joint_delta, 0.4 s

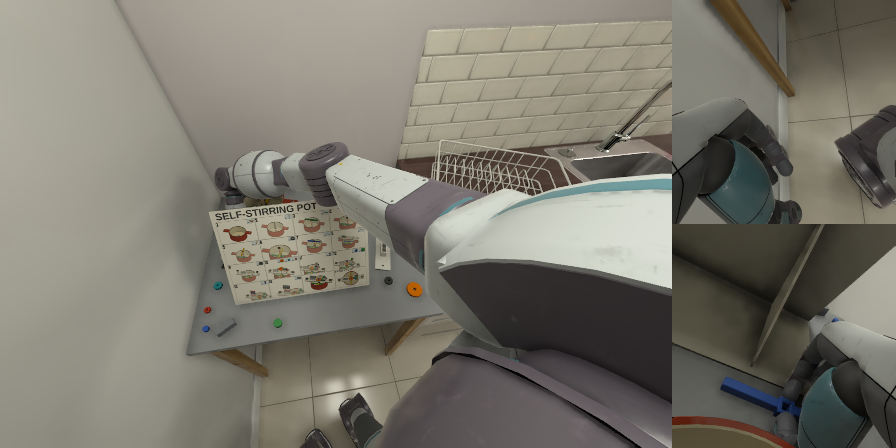R joints 78 13 -99 39 122 -92 -122, 685 -75 800, -13 -1 -99, -82 57 10, 6, tips 24 38 132, 27 74 135, 9 55 92. L joints -37 18 -9 114 2 -55 19, 78 221 561, -45 -1 -89, -89 0 45, 30, tips 21 -33 153, 30 -83 154, 6 -83 155. Torso joints 558. Base. Head -36 51. Camera 103 -45 1533, 51 -37 -78, -59 -81 0

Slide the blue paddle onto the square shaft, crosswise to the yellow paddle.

R525523489550518503526494t500508498i501493498m500499493 L500500500501499500500501t500500500i500499500m500500500 B500500500
